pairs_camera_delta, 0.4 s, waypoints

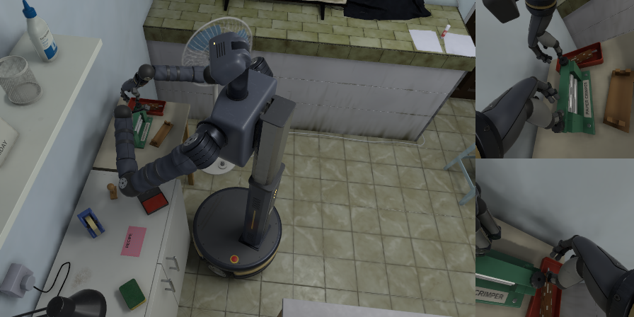R -524 -290 1773, -4 57 82, -96 -24 12, 31, tips 14 26 124, 24 72 125, 6 73 125, -10 40 65, -21 39 59. L -508 -156 1677, -4 57 82, 41 75 -51, 24, tips 18 -31 123, 24 -70 126, 6 -69 125, -10 -40 66, -21 -39 60. Base. Camera 1418, 4 -57 -82

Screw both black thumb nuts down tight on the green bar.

R: position x=+31 y=+19 z=-14 rotation rx=+0.5 ry=-7.0 rz=-9.9 grip=+4 thumb thumb_x=+1 thumb_y=-4 thumb_z=+1 index index_x=+0 index_y=+0 index_z=+0 middle middle_x=+0 middle_y=+0 middle_z=+0 ring ring_x=+0 ring_y=+0 ring_z=+0 little little_x=+0 little_y=+0 little_z=+0 | L: position x=-5 y=+21 z=-14 rotation rx=+0.6 ry=-7.0 rz=-10.1 grip=+9 thumb thumb_x=-3 thumb_y=+10 thumb_z=+1 index index_x=+0 index_y=+0 index_z=+0 middle middle_x=+0 middle_y=-1 middle_z=+0 ring ring_x=+0 ring_y=+0 ring_z=+0 little little_x=+0 little_y=+0 little_z=+0 | base forward=+0 left=+0 turn_left=+0.0
